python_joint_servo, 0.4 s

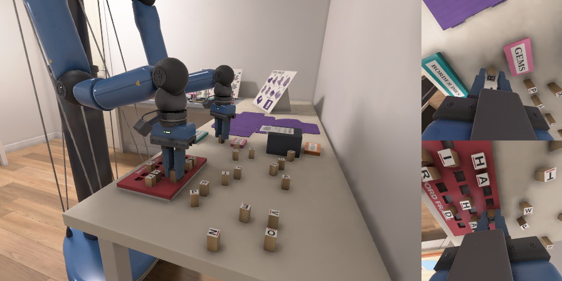R joints 5 10 94 0 -104 -96, 494 -249 44, 0 0 -100, 100 3 0, 17. L joints -14 11 92 0 -102 74, 489 113 33, 0 0 -100, 86 -50 0, 30. Torso joints 711. Base. Camera 752 -659 289, -35 88 -32, 93 38 2
right.servo_j([0.080, 0.173, 1.649, 0.000, -1.823, -1.681])
right.gripper.move(0.017)
left.servo_j([-0.246, 0.184, 1.599, 0.000, -1.783, 1.290])
left.gripper.move(0.030)
torso.move(0.711)
base.move(0.000, 0.000, 0.000)

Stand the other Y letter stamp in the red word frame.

right.servo_j([0.080, 0.169, 1.627, 0.000, -1.796, -1.680])
right.gripper.move(0.030)
left.servo_j([-0.244, 0.182, 1.589, 0.000, -1.770, 1.289])
left.gripper.move(0.000)
